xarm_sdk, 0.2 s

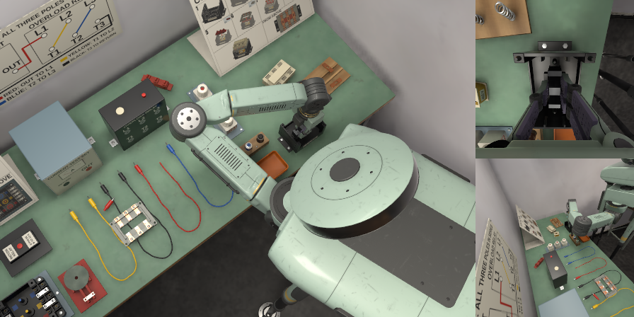R 344 -310 42, 1 0 -100, -94 34 -1, 19. Base. Camera 180 390 1623, 17 -30 -94, -84 -54 2
arm.set_servo_cartesian([344.5, -310.0, 42.4, -179.6, 0.1, -109.6])
arm.set_gripper_position(138)
base.move(0.0, 0.0, 0.0)

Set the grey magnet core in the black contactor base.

arm.set_servo_cartesian([344.5, -310.0, 41.4, -179.7, 0.1, -109.6])
arm.set_gripper_position(210)
